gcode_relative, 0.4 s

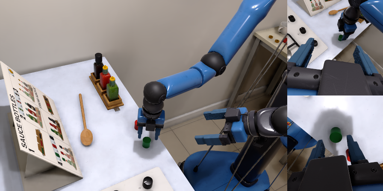R 618 -95 62, 0 0 -100, 85 -52 0, 53. L 549 86 272, 51 -65 -57, -79 -62 0, 94. Base. Camera 998 424 876, -40 -61 -69, -88 48 8

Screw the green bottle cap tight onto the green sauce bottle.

T1 G91 G1 X-0.1 Y0.0 Z-3.3 A0.1 B0.0 C0.3 S53.2
